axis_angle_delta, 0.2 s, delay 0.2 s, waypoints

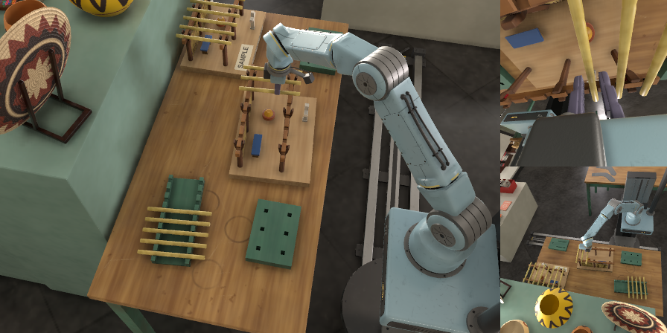R 563 -381 178, 0 0 -100, 6 -100 0, 21. Base. Camera 453 585 1294, 11 -52 -85, -98 -19 0

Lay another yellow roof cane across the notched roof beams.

position: 5.5 11.7 2.1; rotation: 0.64 0.57 0.51 0.1
base: 0.0 0.0 0.0
